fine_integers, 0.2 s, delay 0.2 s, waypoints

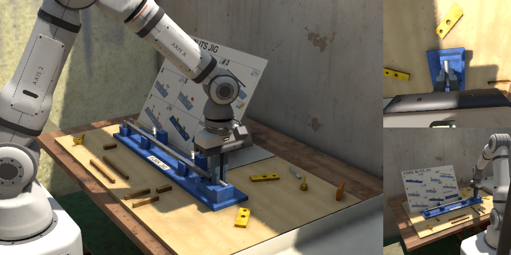R 481 -178 63, -1 0 -100, -100 1 1, 8. Base. Camera -189 -1070 632, 51 77 -37, 83 -56 0
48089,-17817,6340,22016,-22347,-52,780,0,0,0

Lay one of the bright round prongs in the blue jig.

48152,-17732,6221,21972,-22394,-11,1280,-16,-3,3
